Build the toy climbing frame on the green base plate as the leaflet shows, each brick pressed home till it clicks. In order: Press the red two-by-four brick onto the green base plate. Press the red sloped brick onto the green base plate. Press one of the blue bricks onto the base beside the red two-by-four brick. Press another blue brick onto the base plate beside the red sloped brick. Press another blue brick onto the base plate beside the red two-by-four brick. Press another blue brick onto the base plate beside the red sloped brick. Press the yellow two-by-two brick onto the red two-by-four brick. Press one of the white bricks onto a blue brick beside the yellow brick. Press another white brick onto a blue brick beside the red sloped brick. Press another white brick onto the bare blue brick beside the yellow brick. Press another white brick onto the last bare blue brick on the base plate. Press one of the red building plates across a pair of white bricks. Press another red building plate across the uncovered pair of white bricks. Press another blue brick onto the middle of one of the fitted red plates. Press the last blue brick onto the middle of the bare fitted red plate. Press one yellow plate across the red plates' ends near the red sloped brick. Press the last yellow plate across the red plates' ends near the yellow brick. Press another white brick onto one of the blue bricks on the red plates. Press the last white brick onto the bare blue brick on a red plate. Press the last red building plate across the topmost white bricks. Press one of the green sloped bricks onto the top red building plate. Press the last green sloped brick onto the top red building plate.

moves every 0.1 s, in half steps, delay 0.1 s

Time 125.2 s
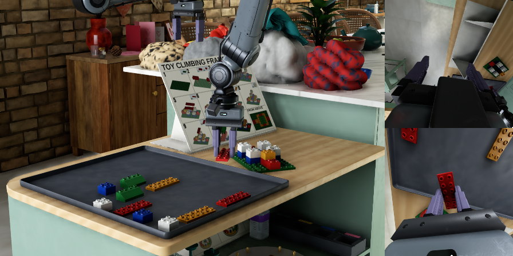C514 R522623667500600500401500514031e541495620 L496562806500600500573500432094e421524758

R544494595500466500500e514518565
R544496595498466499500e511518570
R544500595500466500500e509518576
R543502594500468500500e506516577
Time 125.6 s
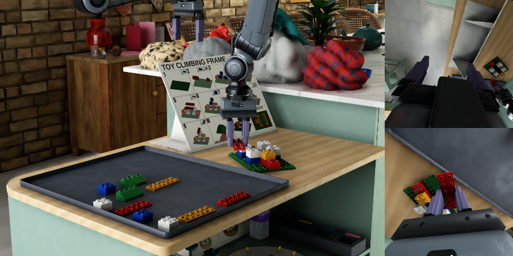C514 R532622688500600500401500488031e544499636 L496562806500600500573500432094e421523758

R541504586501470498500e502514576
R530510566501476498500
R520516542500484500500
R508516520
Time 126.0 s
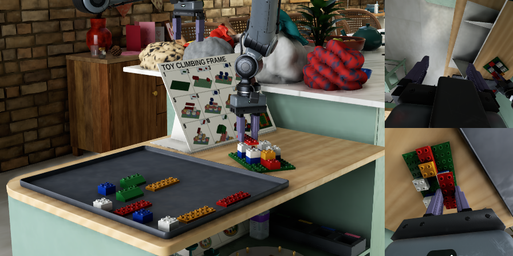C514 R539624702500600500404500471031e544501648 L496562806500600500574500432094e421523758

R502510504
hold
hold
hold
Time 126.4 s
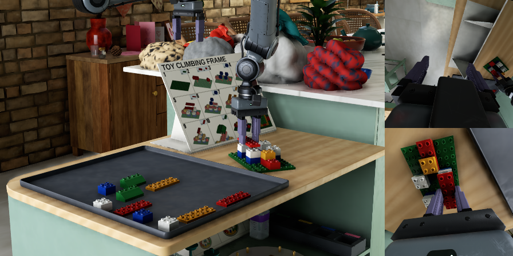C514 R540626704500600500405500469031e543502651 L496562806500600500573500432094e421523758

R500500500
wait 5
R501506498500498500500
R501512498
R500512500
R500508500
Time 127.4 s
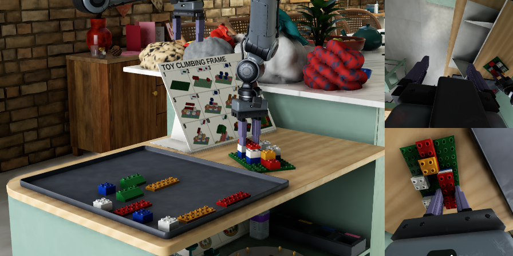C514 R540628704500600500405500468031e542503652 L496562806500600500573500432094e421523758

R498510499
R498514499
R497520498
R497524498
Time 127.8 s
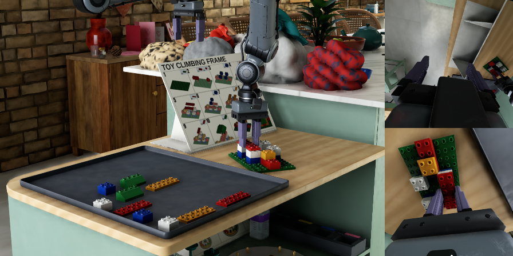C514 R540629704500600500405500468031e541504652 L496562806500600500573500432094e421523758

R497520498
hold
R497510498
R498500499
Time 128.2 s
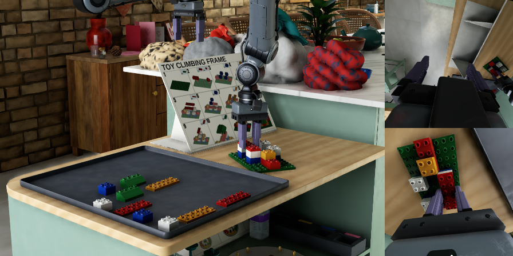C514 R540629704500600500405500468031e541504652 L496562806500600500573500432094e421523758

R498498499
hold
hold
hold
R502498501500500500512
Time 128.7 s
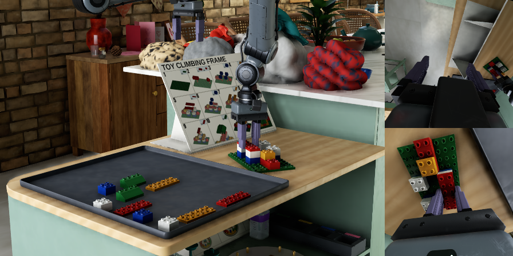C514 R539629703500600500405500468031e541504652 L496562806500600500573500432094e421523758

hold
hold
hold
R501498498
R499486497
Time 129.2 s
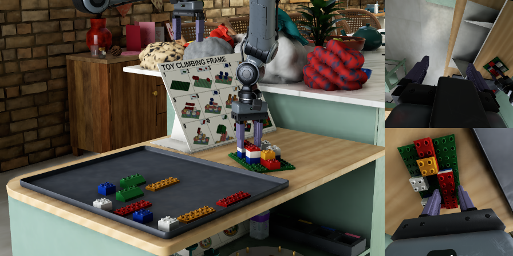C514 R540629704500600500405500468043e542504652 L496562806500600500573500432094e421523758

R498472489500504500500
R491470456500516500500
R484476419500528500500
R481486400500532500500
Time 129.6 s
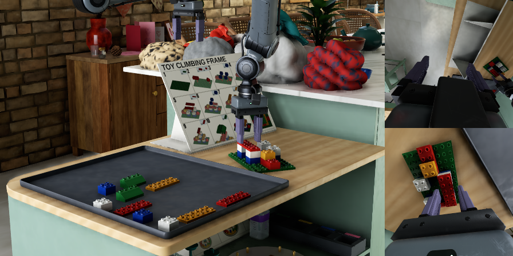C514 R539624699500600500404500474043e544501646 L496562806500600500574500432094e421523758

R480492397500534500500e503470417
R480494397500536500500e500468425
R478498396500536500500
R478502396500536500500
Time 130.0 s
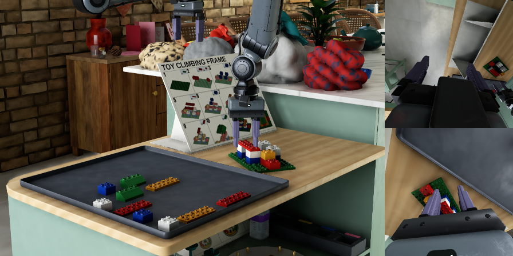C514 R535621677500600500400500500043e544495627 L496562806500600500574500432094e421523758

R480504397500536500500
R481504396500536500500
R478506396500534500500
R478510396502534501500
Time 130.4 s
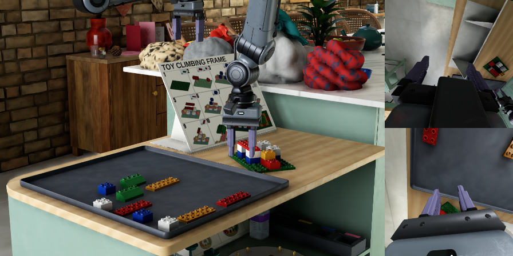C514 R530622650500600500405500531043e541487610 L496562806500600500574500432094e421523758

R480512397502536501500
R482518398500536500500
R482522406500534500500
R484528427500528500500e488510492
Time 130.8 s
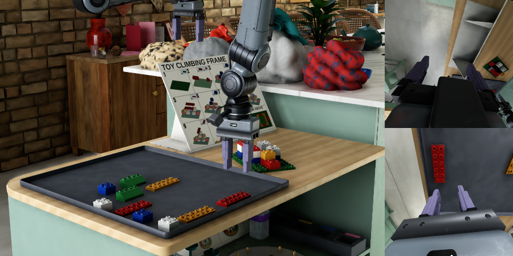C514 R526625630500600500415500553043e538484604 L496562806500600500573500432094e421523758

R490532450500518500500
R496522481500508500500
R497510493
hold
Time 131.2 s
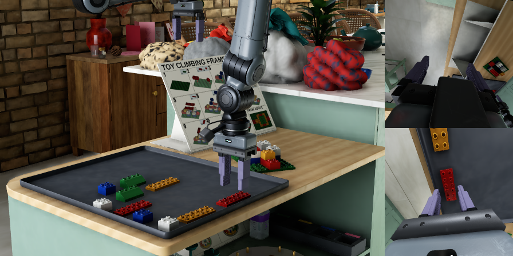C514 R523631618500600500424500565043e535487603 L496562806500600500574500432094e421523758

hold
hold
hold
R502508501500502500500
R499518502
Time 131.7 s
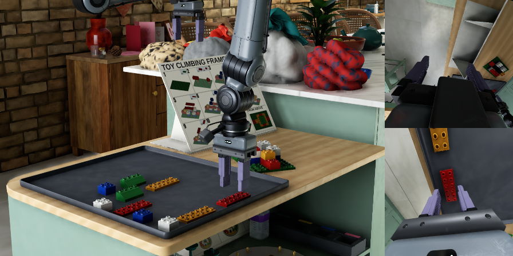C514 R523632618500600500425500566043e535488603 L496562806500600500573500432094e421523758

R498528503
R500534500
R500528500
R500516500
